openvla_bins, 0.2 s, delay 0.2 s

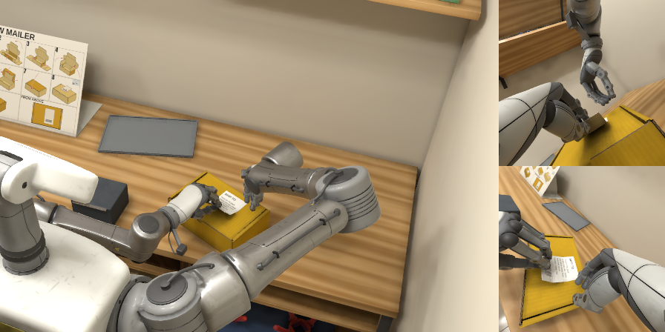R 6 96 1668, -18 83 53, -20 -56 80, 16, tips 16 34 134, 25 66 135, 6 67 136, -12 68 131. L -93 103 1666, 45 14 88, -48 87 10, 0, tips 17 -43 134, 25 -55 135, 7 -55 135, -11 -51 130. Base. Camera 2111, 6 -74 -67

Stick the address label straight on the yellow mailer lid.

125 126 131 127 129 129 40 128 128 128 128 128 128 128 128 128 128 128 128 128 129 129 128 128 128 0 128 128 128 128 128 128 128 128 128 128 128 128 128 128 128
